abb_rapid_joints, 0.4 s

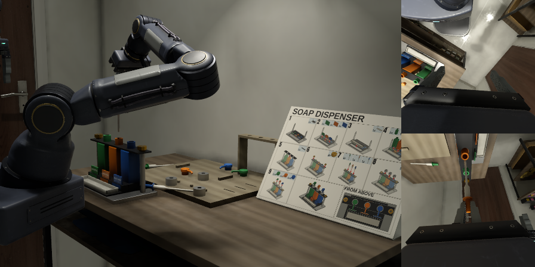R joints -121 -58 -72 106 -57 68 -13, 461 -128 1111, 31 64 -71, -90 44 0, 11. L joints -25 -8 -8 110 -20 84 20, 311 230 1124, 0 0 -100, 0 100 0, 110. Torso joints 520. Base. Camera -790 -903 1192, 92 37 -16, 37 -93 0
T_ROB_R: MoveAbsJ [-121.2,-58.5,-72.1,105.9,-57.3,68.3,-12.8], vmax, fine, tool0;
T_ROB_R: g_MoveTo 10.7;
T_ROB_L: MoveAbsJ [-24.7,-8.0,-8.4,109.9,-20.5,84.3,19.7], vmax, fine, tool0;
T_ROB_L: g_MoveTo 110.0;
Set_torso [519.6];
Set_base [0.0,0.0,0.0];

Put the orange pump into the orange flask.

T_ROB_R: MoveAbsJ [-120.6,-59.0,-72.7,106.8,-57.8,67.5,-13.0], vmax, fine, tool0;
T_ROB_R: g_MoveTo 7.2;
Set_base [0.1,-0.1,0.0];
